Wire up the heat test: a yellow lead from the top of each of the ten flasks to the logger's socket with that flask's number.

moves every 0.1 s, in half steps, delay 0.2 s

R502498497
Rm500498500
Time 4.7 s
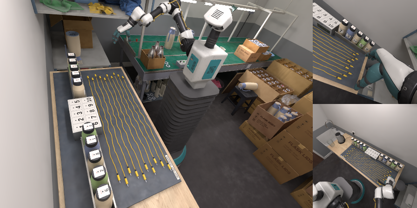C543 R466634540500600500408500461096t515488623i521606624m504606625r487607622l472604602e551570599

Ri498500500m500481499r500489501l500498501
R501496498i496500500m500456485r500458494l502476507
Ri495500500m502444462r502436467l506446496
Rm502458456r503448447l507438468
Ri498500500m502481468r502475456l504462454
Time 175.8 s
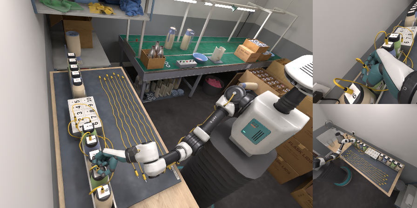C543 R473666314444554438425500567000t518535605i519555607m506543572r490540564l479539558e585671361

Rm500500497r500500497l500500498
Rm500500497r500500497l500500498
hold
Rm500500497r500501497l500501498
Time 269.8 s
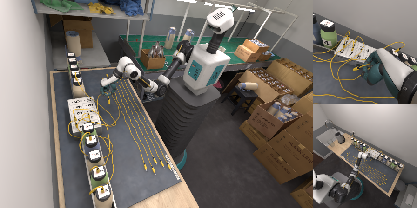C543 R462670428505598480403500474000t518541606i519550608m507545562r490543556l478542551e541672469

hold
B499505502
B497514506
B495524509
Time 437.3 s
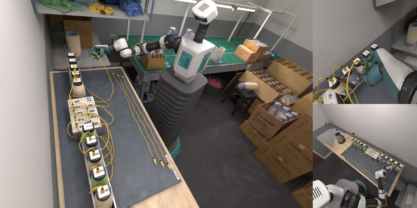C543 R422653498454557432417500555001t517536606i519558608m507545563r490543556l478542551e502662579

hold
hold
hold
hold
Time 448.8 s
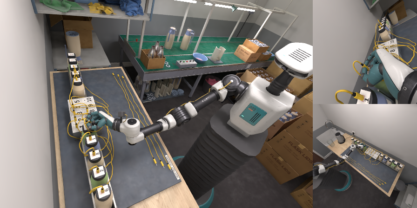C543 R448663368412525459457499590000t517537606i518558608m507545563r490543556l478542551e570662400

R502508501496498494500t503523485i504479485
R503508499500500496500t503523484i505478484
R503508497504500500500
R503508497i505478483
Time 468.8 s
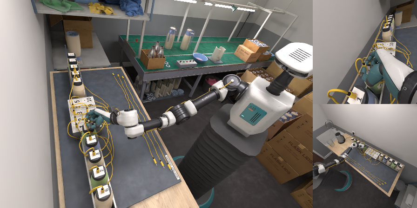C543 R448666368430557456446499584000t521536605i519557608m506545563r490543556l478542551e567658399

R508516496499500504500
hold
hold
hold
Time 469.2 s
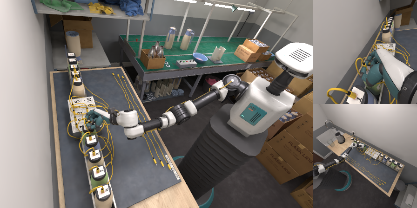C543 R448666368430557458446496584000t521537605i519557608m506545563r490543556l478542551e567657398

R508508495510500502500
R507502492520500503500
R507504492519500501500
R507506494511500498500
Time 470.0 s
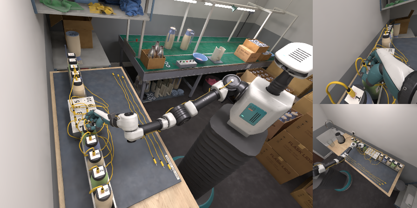C543 R448666368427560466447483583000t521537605i519557608m506545563r490543556l478542551e568657397

R506516500488500493500
R504516500492500486500
R503516497503500486500
R504516495510500491500
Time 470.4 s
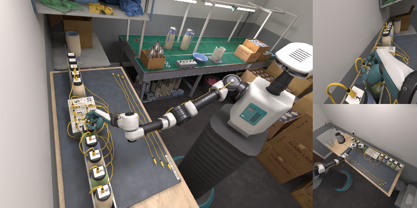C543 R448666368427557462447488584000t520537605i519557608m506545563r490543556l478542551e568658398

R507516494507500498500
R508518496500500504500
hold
hold
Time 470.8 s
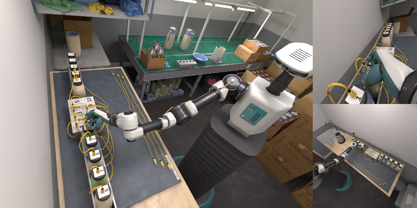C543 R448666368429561464447487583000t520537605i519557608m506545563r490543556l478542551e567656396

hold
R505512498t498521487i505477482
R505508498500500496500
R506510496503500493500
R504512495507500492500
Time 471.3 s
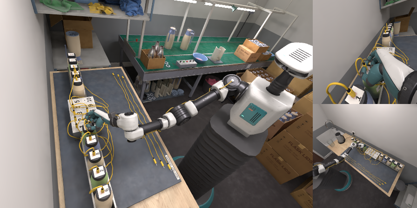C543 R448666368428559464447486583000t520537605i519557608m506545563r490543556l478542551e568657397

R508516496509500499500
R509518499507500509500
R508520501496500509500
R507522503486500503500
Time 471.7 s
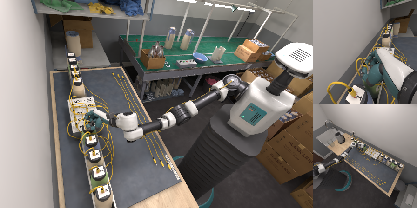C543 R448666367429562466446485583000t519537605i519557608m506545563r490543556l478542551e567655396

R507520505484500492500
R505520504489500483500
R504520501502500484500t502521486i505478483
R503522499515500489500
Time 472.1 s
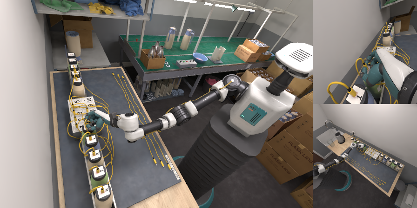C543 R448666367427557462447488584000t519538605i519557608m506545563r490543556l478542551e568657398

R505522498511500498500
R508520501502500505500
hold
hold
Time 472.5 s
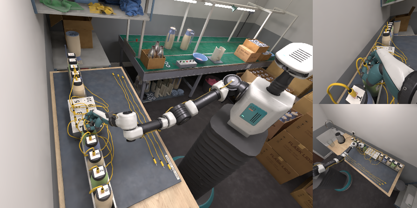C543 R448667367431563464446488583000t520538604i519557607m506545563r490543556l478542551e567654396

hold
Ri505477483
R507520503499500497500
hold
Rt501521486
R505520504
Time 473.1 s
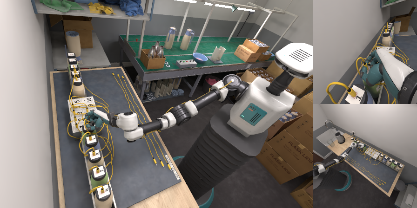C543 R448667368429560463446487583000t520538604i519557607m506545563r490543556l478542551e567656397

hold
hold
R506520502
hold
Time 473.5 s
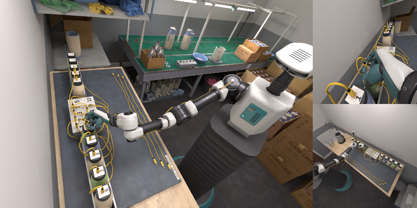C543 R448667368429560463446487583000t521538604i519557607m506545563r490543556l478542551e567656397

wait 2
R506514502t499511494i502487493
R506508502t499500500i500499500
R504500500498502499500t500498500i500502500
R504496500497504501500t500496500i499504500
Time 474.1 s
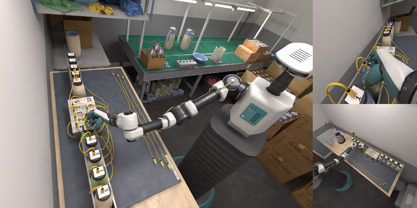C543 R448667368429561463446488583000t521538604i519557608m506545563r490543556l478542551e567656397

R504492500495506502500t500496501
R506488500492508504500i500502500
R508478501492508504500t500499500i500503500m500500501
R507474503495508502500t498499501m500499505r500499502l500499501
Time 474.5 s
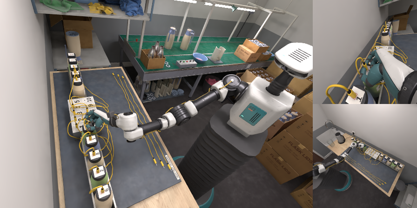C543 R448667368428559464449490585005t521533605i518561608m506545563r490543556l478542551e567656397

R506472502495506502500t497499501i499502500m500500506r500498506l501498505
R504476500495504502500t497498501m500500506r500498504l500498504
R503482499t498499501m500500506r500498506l501499506
Rm500499505r500499505
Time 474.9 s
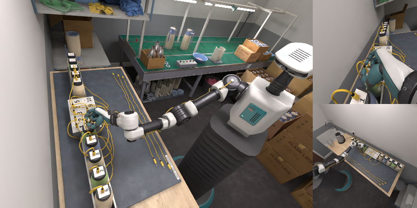C543 R448662368425557465453492588007t519532606i518563608m506545568r490542559l478540554e567655396

Rm500499504r500499505l501499504
Rr500500502l500500502
Rr500500501l500500501
Rt500505500i501495500
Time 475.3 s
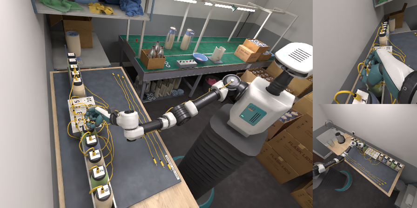C543 R448661368425556465454493588008t518531606i518564608m506543574r490540565l479539559e567655395

hold
Ri501495500
Ri500495500
Ri500495500
Rt500498500i500495500
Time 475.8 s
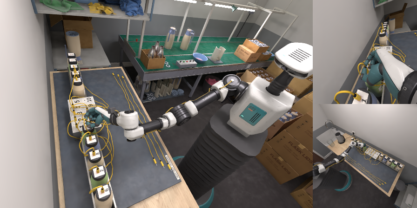C543 R448661368425556465454493588001t518536606i519559608m506543574r490540566l479539559e567655395

Rt500496500i501495500
Rt500502499i501497498
Rt501511494i502491493m500500498r500500498l500500498
Rt502518490i503486489m500500497r500500497l501500497
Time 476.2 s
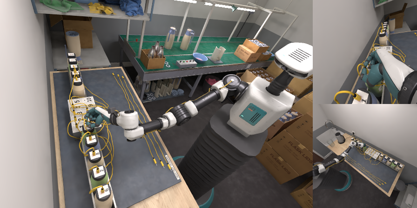C543 R448661368425556465454493588000t518534606i519554609m506543574r490540566l478539559e567655395

Rt502519489i503484488m500500497
Rm500500497r500500497l501501497
Rt502514493i503488492m500500497r500500497
Rt501509496i502491495m500500497l500500498
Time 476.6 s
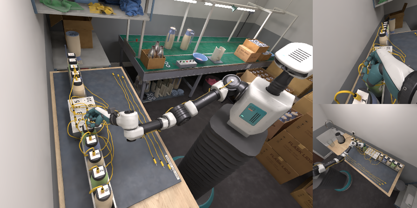C543 R448661368425556465453493588000t518537605i519552607m506544571r490540563l479539557e567655395

Rt501507497i502493496m500500497r500500497l500500498
Rt501509496i502491495m500500497l500500498
R504500501t501511494i502489493m500500497r500501497l500501498
R504502501t501512494m500500497l500501498
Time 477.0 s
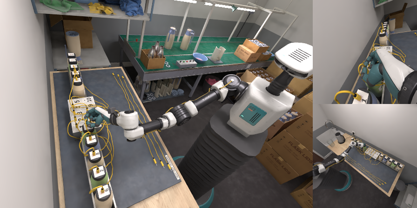C543 R448661368425556465454493588000t518537606i519553607m506544568r490540560l479540554e567655395

R504506501t501513493i502488492
R504508500t502516491i503485490m500501498r500501499l500501499
R504512500t502518489i503483488l500501499
R504514500t503520487i504482486r499501499
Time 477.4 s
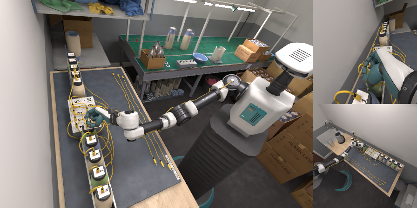C543 R448661368425555465453493588000t518537605i519553607m506544564r490541557l478541552e567655396

R504516500t503522485i505480484r499501499
R506516500t503524484i505478483r499502499
R506518500
R507518503r500501500
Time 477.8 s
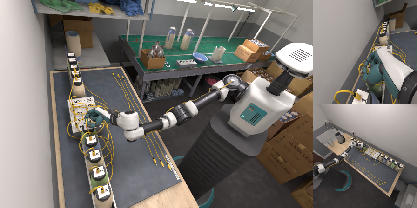C543 R448662368424555465453493588000t518538604i519552606m506545563r490542556l478542551e567655395

R506520502
hold
R504522501
hold
